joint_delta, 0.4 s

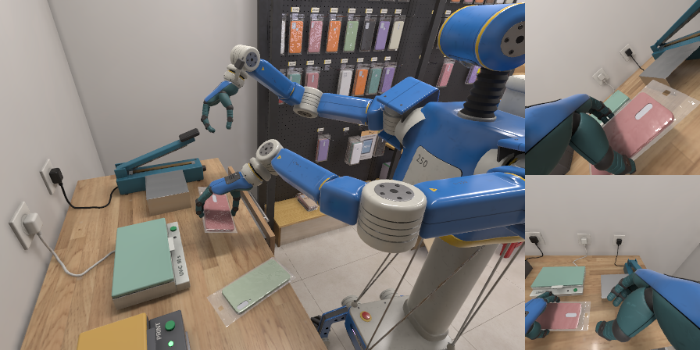R joints 66 61 -26 81 -103 88 -123, 670 -264 270, -4 53 -84, 93 -29 -23, 40, tips 15 19 124, 21 74 125, 4 74 125. L joints 86 23 -77 78 37 -75 88, 698 -79 92, 27 -3 -96, -96 -10 -26, 74, tips 15 -2 125, 21 -91 125, 4 -92 125. Torso joints 575. Base. Camera 696 537 567, -17 -84 -51, -98 19 1

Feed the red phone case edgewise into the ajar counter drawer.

R491482486521483483528500t501500500i500500500m500500500 L482533456613290510614485t502484500i500510500m500506500 B500500500
